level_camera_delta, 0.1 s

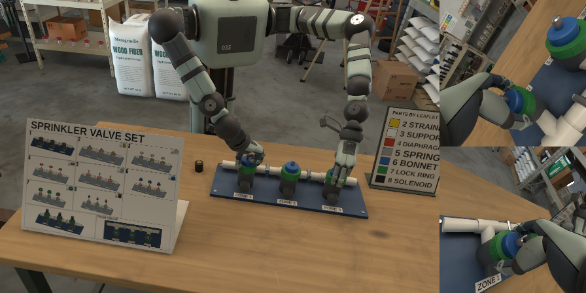R 113 615 762, -1 100 1, 85 0 52, 53, tips 13 8 104, 20 75 105, 5 73 105, -8 35 48. L 378 616 721, -1 100 0, 30 0 96, 53, tips 14 -4 104, 20 -70 105, 5 -70 105, -8 -36 47. Base. Camera 707, 3 58 81, 100 -4 0

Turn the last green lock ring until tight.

R501501500500554500484t502523497i500493501m500491499r500501499 L503500498499555500485t498484499i499506500m500506499r500500500 B500500500
